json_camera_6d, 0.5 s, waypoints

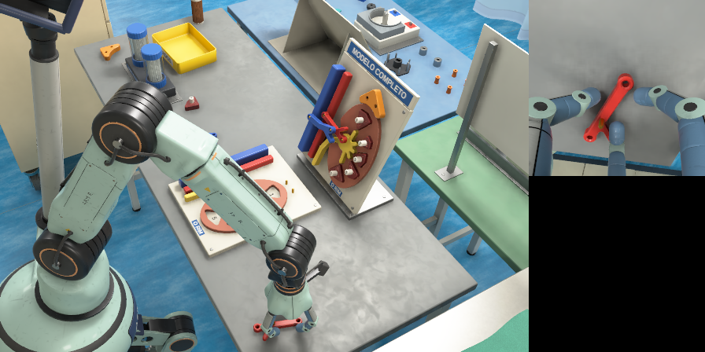R 46 302 1201, -1 68 74, 17 73 -67, 40, tips 0 -28 147, 24 14 146, -24 14 147. Base. Camera 1104, 0 -68 -73
{"arm": {"position": [0.046, 0.302, 1.201], "rotation": [0.986, -0.120, 0.117, 0.168, 0.727, -0.666], "gripper": 0.040, "thumb": [0.000, -0.028, 0.147], "index": [0.024, 0.014, 0.146], "middle": [-0.024, 0.014, 0.147]}, "base": [0.000, 0.000, 0.000]}

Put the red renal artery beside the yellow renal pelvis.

{"arm": {"position": [0.046, 0.306, 1.205], "rotation": [0.986, -0.121, 0.116, 0.168, 0.727, -0.666], "gripper": 0.011, "thumb": [0.000, -0.012, 0.147], "index": [0.011, 0.006, 0.147], "middle": [-0.011, 0.006, 0.147]}, "base": [0.000, 0.000, 0.000]}
